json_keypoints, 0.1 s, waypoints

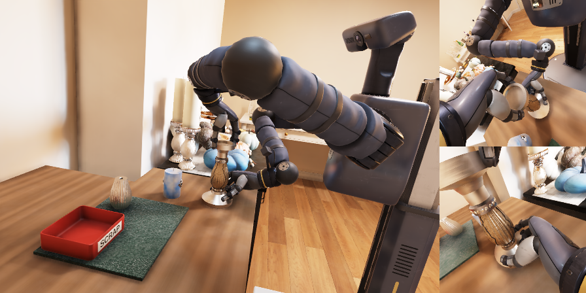R 428 124 28, 52 64 -56, 77 -63 0, 41, tips 18 9 125, 17 85 126, 6 44 65, -10 42 59, -22 41 53. L 432 129 195, 0 1 -100, 36 93 1, 65, tips 15 -7 124, 24 -87 125, 6 -87 125, -10 -43 56, -22 -42 51. Camera 154 874 397, 35 -90 -26, -91 -39 11
{"right": {"points": [365.0, 47.1, 95.5, 404.4, 142.9, 27.8, 451.4, 104.5, 28.0], "thumb": [18.1, 8.9, 124.8], "index": [17.4, 85.3, 125.5], "middle": [6.2, 43.8, 65.4], "ring": [-10.1, 41.6, 58.5], "little": [-21.6, 41.1, 52.8]}, "left": {"points": [432.3, 128.5, 315.5, 447.1, 168.9, 195.7, 416.7, 89.8, 195.3], "thumb": [15.2, -7.3, 124.4], "index": [23.8, -86.9, 125.4], "middle": [6.1, -87.3, 125.1], "ring": [-10.0, -43.1, 56.0], "little": [-21.9, -41.8, 51.2]}}

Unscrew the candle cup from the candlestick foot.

{"right": {"points": [366.9, 47.3, 91.9, 410.5, 138.5, 23.1, 446.7, 109.3, 23.1], "thumb": [14.1, 14.5, 124.7], "index": [15.9, 79.4, 125.5], "middle": [6.2, 43.8, 66.2], "ring": [-10.6, 41.0, 59.9], "little": [-21.3, 41.2, 52.7]}, "left": {"points": [433.0, 130.2, 314.2, 437.0, 164.5, 194.1, 428.9, 95.7, 194.2], "thumb": [15.9, -23.0, 123.6], "index": [23.3, -78.8, 125.4], "middle": [6.1, -79.3, 124.2], "ring": [-10.1, -43.4, 55.7], "little": [-21.2, -40.8, 52.0]}}
